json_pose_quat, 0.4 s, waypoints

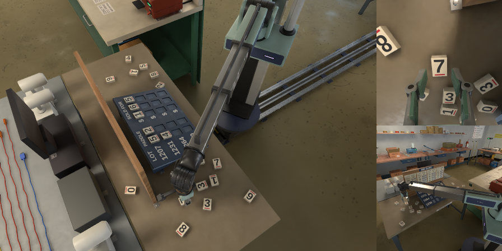R 1015 44 55, 0 0 -100, -63 -78 0, 46. Base. Camera 1271 192 1100, -47 -23 -85, -44 90 0
{"arm": {"position": [1.015, 0.044, 0.055], "rotation": [0.001, -0.943, 0.332, -0.001], "gripper": 0.046}, "base": [0.000, 0.000, 0.000]}

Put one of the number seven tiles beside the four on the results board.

{"arm": {"position": [1.014, 0.044, 0.023], "rotation": [-0.001, -0.943, 0.332, 0.002]}}
